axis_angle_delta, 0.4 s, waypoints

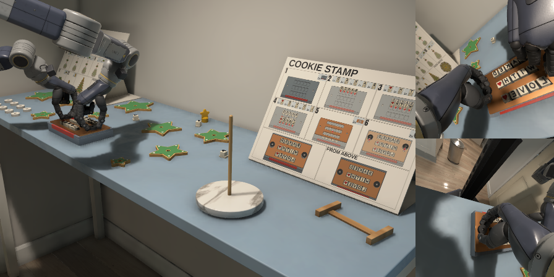R 448 -136 48, 0 -1 -100, -91 41 0, 20, tips 14 28 124, 24 63 125, 6 63 125, -10 40 66, -21 39 59. L 445 24 49, -1 0 -100, -100 -9 1, 19, tips 16 -29 124, 23 -63 125, 6 -63 124, -10 -40 63, -21 -39 57. Base. Camera -175 -1306 473, 64 68 -34, 73 -69 0

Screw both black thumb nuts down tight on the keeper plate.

right position: -0.1 0.0 -0.1; rotation: 0.00 0.00 -1.00 41.4; gripper: 0.4; thumb: 0.2 1.1 -0.3; index: 0.0 -0.4 -0.2; middle: 0.0 -0.6 -0.2; ring: 0.0 0.0 -0.4; little: 0.1 0.1 -0.4
left position: 0.0 0.0 -0.1; rotation: -0.01 0.00 -1.00 40.8; gripper: 0.4; thumb: 0.0 -1.2 -0.3; index: -0.1 0.5 -0.1; middle: -0.1 0.5 -0.1; ring: 0.0 0.0 -0.4; little: 0.0 -0.1 -0.4
base: 0.0 0.0 0.0
